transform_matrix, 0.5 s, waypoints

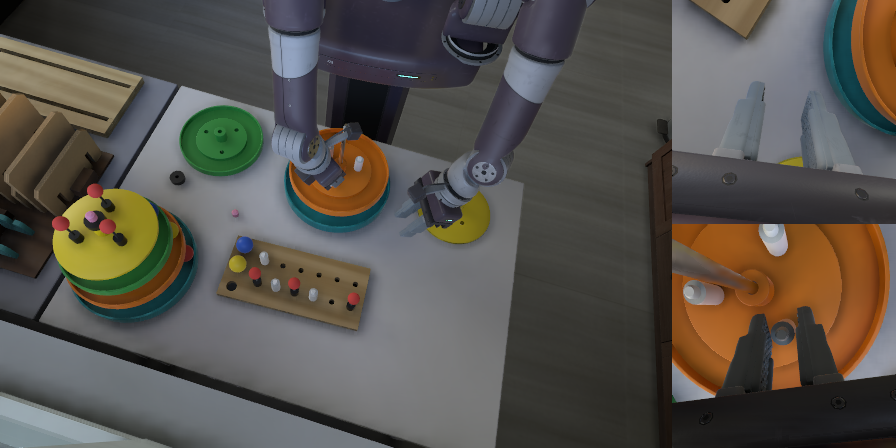R 348 -50 109, -32 28 -90, 68 74 -1, 23. L 437 114 122, 14 -40 -91, -94 -33 0, 32. Base. Camera 837 -24 887, -44 0 -90, -16 98 8
right matrix: -0.661 0.677 -0.325 0.348 0.615 0.736 0.282 -0.050 0.430 -0.013 -0.903 0.109; gripper: 0.023
left matrix: 0.302 -0.943 0.138 0.437 -0.854 -0.332 -0.401 0.114 0.424 0.003 -0.906 0.122; gripper: 0.032
base: 0.000 0.000 0.000

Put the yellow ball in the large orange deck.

right matrix: -0.727 0.612 -0.311 0.390 0.566 0.791 0.234 -0.081 0.390 -0.006 -0.921 0.149; gripper: 0.054
left matrix: 0.302 -0.943 0.139 0.436 -0.854 -0.332 -0.400 0.114 0.424 0.003 -0.906 0.122
